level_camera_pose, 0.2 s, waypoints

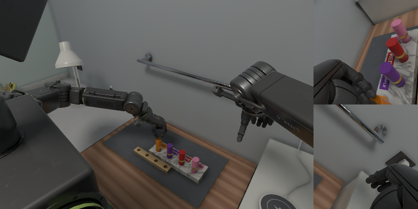R 247 345 409, 0 100 0, 72 0 70, 81, tips 13 -10 103, 18 89 104, 3 90 105, -11 90 102, -24 88 86. L 2 576 646, 0 100 0, -99 0 -16, 3, tips 13 -32 105, 20 -47 106, 5 -47 106, -8 -34 55, -18 -33 50. Base. Camera 1478, -1 54 84, 100 1 0
R562586352500600500572500570081t500500500i500500500m500500500r500500500l500500500 L500644412500600500401500484003t500500500i500500500m500500500r500500500l500500500 B500500500

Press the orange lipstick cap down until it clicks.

L501644412500600500401500484000t500496500i500503500m500504500
